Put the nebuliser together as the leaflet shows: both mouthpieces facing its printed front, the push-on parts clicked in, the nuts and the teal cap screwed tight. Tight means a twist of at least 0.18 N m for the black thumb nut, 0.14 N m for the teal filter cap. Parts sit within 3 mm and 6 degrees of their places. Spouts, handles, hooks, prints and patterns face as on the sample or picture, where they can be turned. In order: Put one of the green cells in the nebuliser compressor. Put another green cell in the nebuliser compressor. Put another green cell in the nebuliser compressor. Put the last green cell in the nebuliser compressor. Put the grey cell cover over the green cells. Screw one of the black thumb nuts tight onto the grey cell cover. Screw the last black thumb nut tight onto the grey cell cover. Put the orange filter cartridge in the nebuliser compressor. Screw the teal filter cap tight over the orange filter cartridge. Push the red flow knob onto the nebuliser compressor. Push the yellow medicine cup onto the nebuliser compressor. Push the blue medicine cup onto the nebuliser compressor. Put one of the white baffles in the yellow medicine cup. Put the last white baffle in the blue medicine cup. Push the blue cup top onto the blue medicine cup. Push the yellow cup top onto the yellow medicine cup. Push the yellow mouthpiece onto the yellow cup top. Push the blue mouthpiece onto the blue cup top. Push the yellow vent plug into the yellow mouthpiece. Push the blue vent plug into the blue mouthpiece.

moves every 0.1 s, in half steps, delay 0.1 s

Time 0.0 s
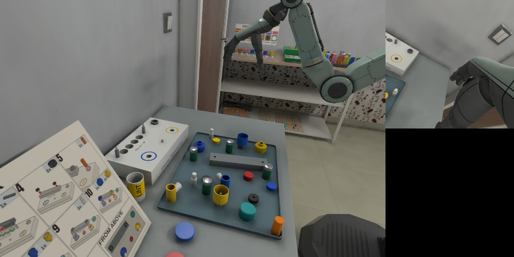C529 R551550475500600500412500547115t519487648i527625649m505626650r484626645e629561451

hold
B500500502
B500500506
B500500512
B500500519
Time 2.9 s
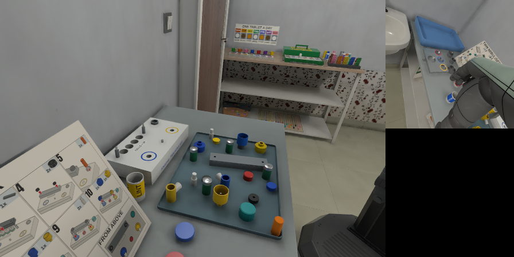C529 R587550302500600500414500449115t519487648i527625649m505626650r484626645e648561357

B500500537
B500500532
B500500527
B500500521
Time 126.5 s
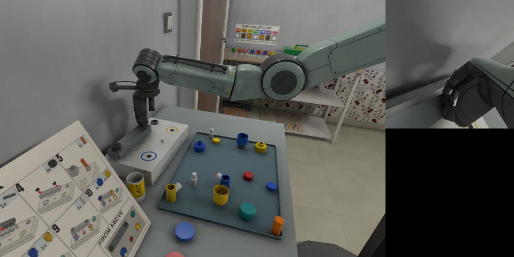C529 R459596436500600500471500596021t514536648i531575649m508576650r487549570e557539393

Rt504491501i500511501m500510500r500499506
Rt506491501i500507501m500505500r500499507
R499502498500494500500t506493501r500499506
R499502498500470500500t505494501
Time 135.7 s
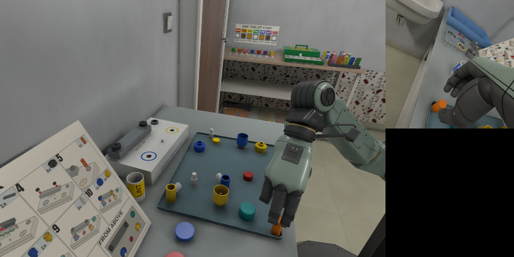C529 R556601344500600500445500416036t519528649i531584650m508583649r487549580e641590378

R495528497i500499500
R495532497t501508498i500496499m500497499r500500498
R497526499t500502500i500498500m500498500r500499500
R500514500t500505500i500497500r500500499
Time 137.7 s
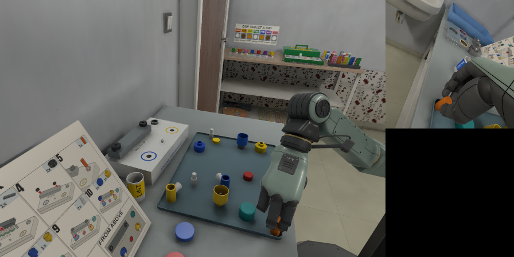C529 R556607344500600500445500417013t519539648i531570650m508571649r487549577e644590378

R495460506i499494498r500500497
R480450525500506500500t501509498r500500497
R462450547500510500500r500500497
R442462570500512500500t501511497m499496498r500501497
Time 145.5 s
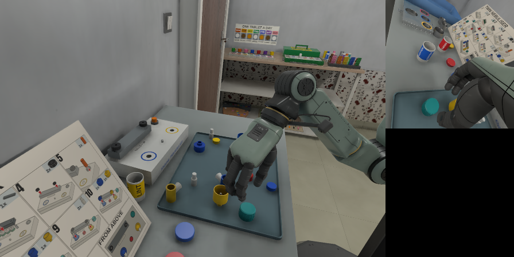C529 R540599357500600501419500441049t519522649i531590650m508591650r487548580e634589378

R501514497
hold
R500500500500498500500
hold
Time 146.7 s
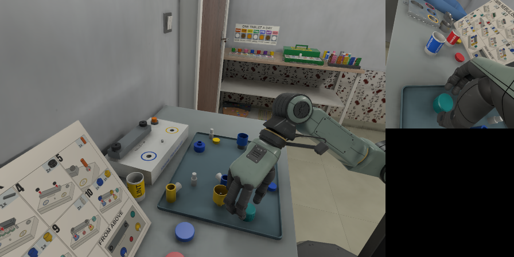C529 R541612356500600500420500440049t519522649i531590650m508591650r487548580e640590378

hold
hold
Rt500502500
R499500498500502500500t500505500i500496500m500497500
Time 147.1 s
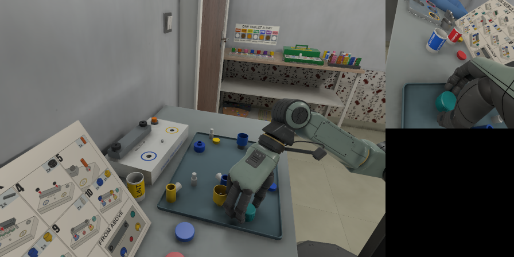C529 R541614356500600500420500440049t519522649i531590650m508591650r487548580e641590378

R499500498500504500500t500506500i500495500m500496500
R500498500500500500500t500505500i500495500m500496500
R500498500500494500500t500504500i500495500m500496500
R500500500500496500500t500504500i500495500m500496500
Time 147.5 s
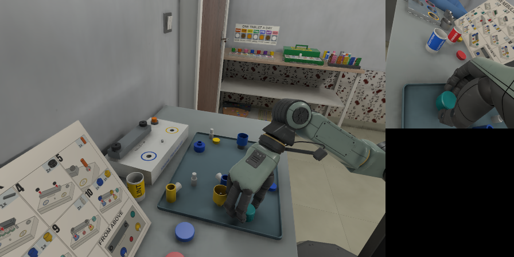C529 R540614356500600500420500440039t519528649i531585650m508587650r487548580e641590378

R500500500500502500500t500504500i500495500m500496500
Rt500499500i500500499m500496500
Rm500499500
Rt501506499i500496500
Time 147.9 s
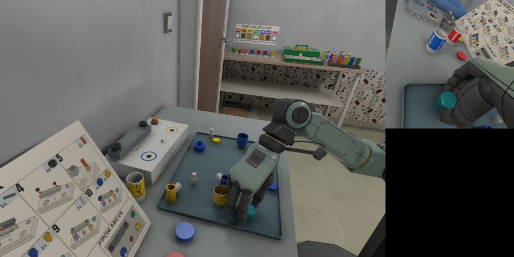C529 R540614356500600500420500440036t519528649i531583650m508583650r487548580e641590378

Rt501512498i499494500m500498499r500500497
R500498500t501508499i500496500m500499500r500500496
R500480500i499496499m500498499
R499458503t501507499i499495499r500500496
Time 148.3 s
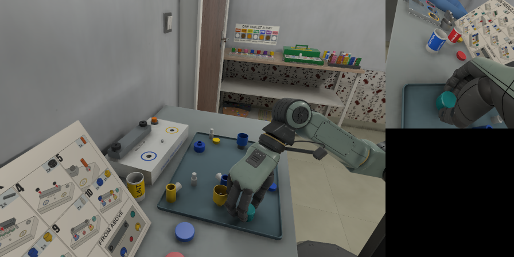C529 R541613356500600500420500440034t519530649i531582650m508583650r487548576e641590378

R491442518500502500500t501508498m500497498
R480438538500504500500t501509498m500497499r500500497
R466448567499508498500i499494498r500501497
R451464593499510498500t501510498i499493498m500496499r500501497
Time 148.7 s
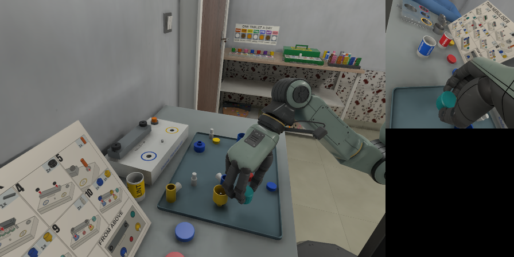C529 R536600365500600500418500443033t519530649i531582650m508583649r487549572e630589379

R443480606500510500500t501511498r500501497
R440486611502512499500r500501497
R437488609502514499500
R435488608502514499500r500502498
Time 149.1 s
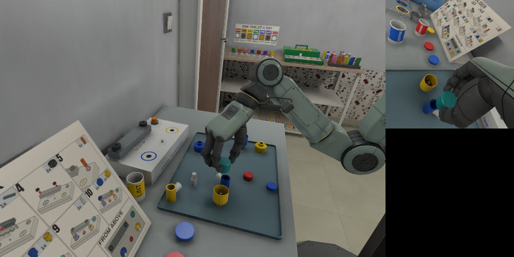C529 R523596388500600499413500451033t519530649i531582650m508583649r487550568e616585387

R432490605501514502500
R427490604501514502500
R425490603503514501500
R424488599503516501500
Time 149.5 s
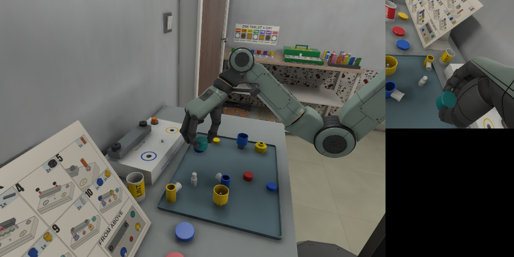C529 R510594409500600499409500458033t519530649i531582650m508583649r487552567e605580395

R421488596503516501500
R418488594503514501500
R418488592503514501500
R418490588503514501500
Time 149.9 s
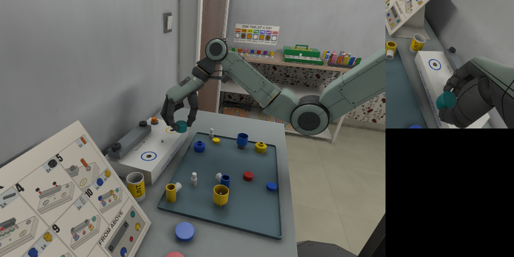C529 R492591430501600499405501469033t519530649i531582650m508583649r487552567e590570406

R424492578503510503500
R431492567501508504500
R437492559501508504500
R443498553503508503500
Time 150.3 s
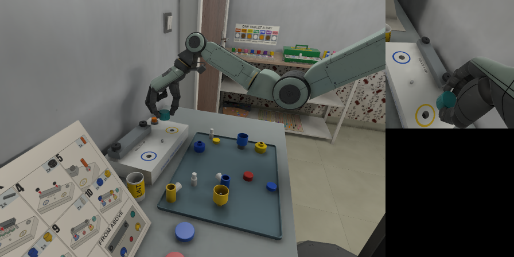C529 R476589447501600499403501476033t519530649i531582650m508583649r487552567e577554417

R449504545503506501500
R463516530
R479528515503502503500
R492526502
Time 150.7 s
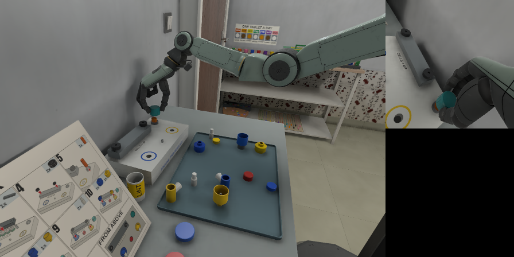C529 R467592456501600499402500479033t519530649i531582650m508583649r487552567e569539424

hold
hold
R499500496500500500500
R497500499
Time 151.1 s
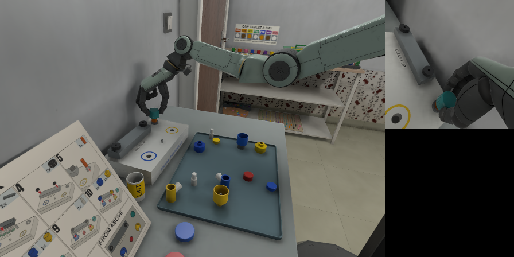C529 R467594456500600500402500480033t519530649i531582650m508583649r487552567e569540423

hold
hold
R501506497
R503510497
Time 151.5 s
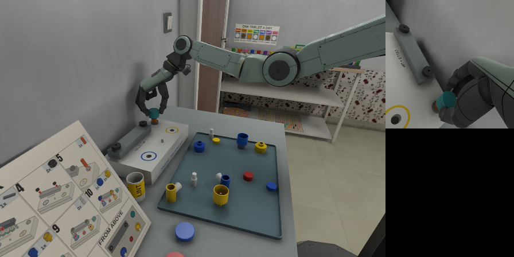C529 R467594456500600500402500480033t519530649i531582650m508583649r487552567e569540423

R501514497
R499514498
R499516498
R500518500
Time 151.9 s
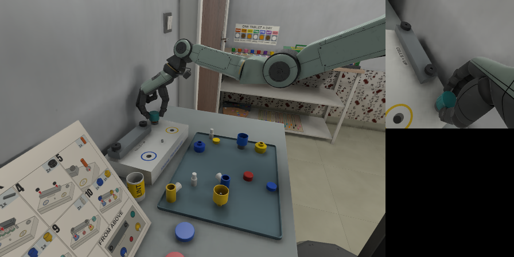C529 R467597456500600500402500479033t519530649i531582650m508583649r487552567e569540423

R500516500
R500510500
R500508500
Ri499492498
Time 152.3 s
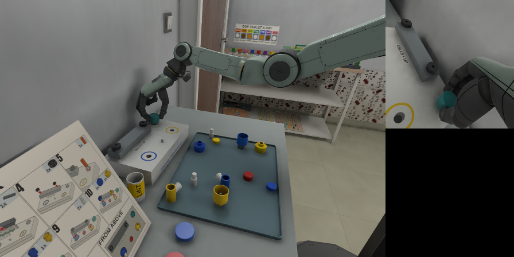C529 R467599456500600500402500480033t519531649i531582650m508583649r487552567e569540423

hold
hold
R502494499
R502480499
R501470502
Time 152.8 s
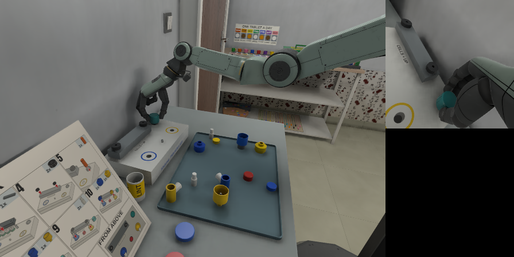C529 R467599456500600500402500480033t519530649i531581650m508583649r487552567e569540423

R501470502
R500482500
hold
hold
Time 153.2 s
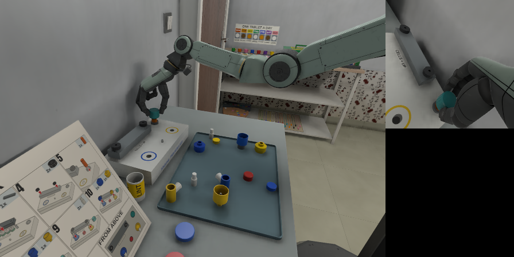C529 R467593456500600500402500480033t519530649i531581650m508583649r487552567e569540423

R498506501
R500510500
R500514500
R499516498
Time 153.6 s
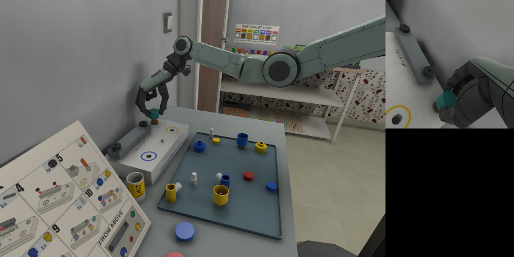C529 R467595456500600500402500479033t519530649i531581650m508583649r487552567e569540423

R499518498
R500518500
R500516500
R500510500
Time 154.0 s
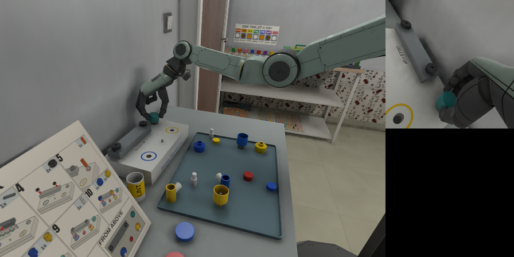C529 R466598456500600500402500479033t519530649i531581650m508583649r487552567e569540423

R502508499
hold
hold
R500494500
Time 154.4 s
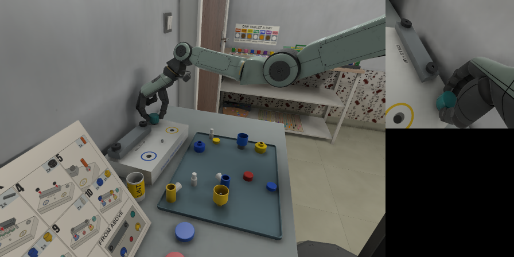C529 R466599456500600500402500480033t519530649i531581650m508583649r487552567e569540423

R500480500
R500470500
R502470499
R500482500
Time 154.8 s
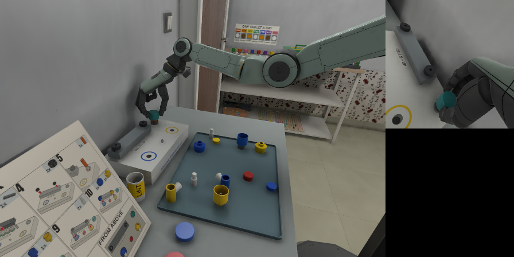C529 R466595456500600500402500480033t519530649i531581650m508583649r487552567e569540423

hold
R500500500
hold
hold
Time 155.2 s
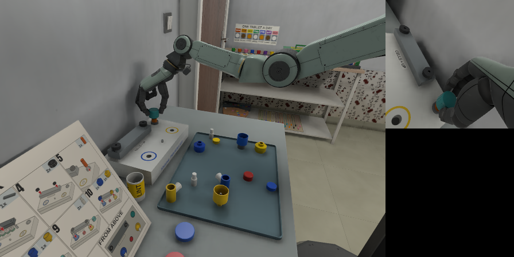C529 R466593456500600500402500480033t519530649i531581650m508583649r487552567e569540423

R503506501
R503512501
R501516502
R500516500
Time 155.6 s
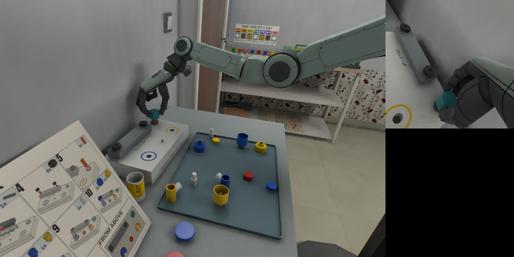C529 R467595456500600500402500479033t519530649i531581650m508583649r487552567e569540423

R500516500t502511498m500497500
R500518500
R500514500
R500512500
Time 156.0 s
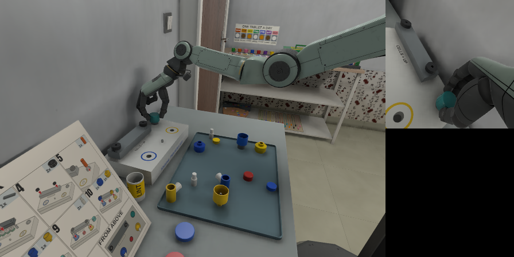C529 R467599456500600500402500479033t519530649i531581650m508583650r487552567e569540423

R500506500
hold
hold
R500502500500514500500t501509498i499494498m500498499
